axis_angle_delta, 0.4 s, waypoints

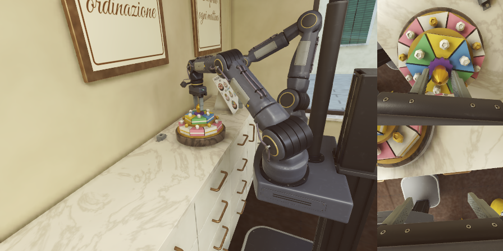R 311 -284 173, 0 0 -100, -2 -100 0, 110. L 524 -143 176, -1 0 -100, 85 -53 -1, 43. Base. Camera 43 816 516, 46 -80 -38, -88 -47 -8

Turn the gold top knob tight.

right position: 0.0 0.0 0.0
left position: 0.0 -0.1 0.0; rotation: 0.00 -0.01 1.00 35.4; gripper: 0.3
base: 0.0 0.0 0.0
